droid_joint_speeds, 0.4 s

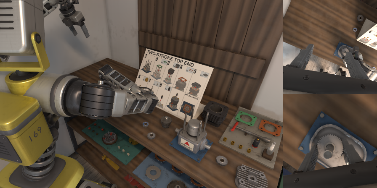R joints 54 20 -67 93 -136 85 40, 493 -31 40, 30 12 -94, 38 -92 0, 56. L joints 104 26 -67 81 -98 104 41, 536 118 385, 37 -8 -93, -21 -98 0, 74. Torso joints 405. Base. Camera -330 -466 679, 79 23 -57, 27 -96 -1

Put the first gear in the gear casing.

[-0.01, 0.00, -0.01, -0.01, -0.01, -0.01, 0.00, 0.36, 0.00, 0.00, 0.00, 0.00, 0.00, 0.00, 0.00, 0.33, 0.000, 0.000, 0.000, 0.000]
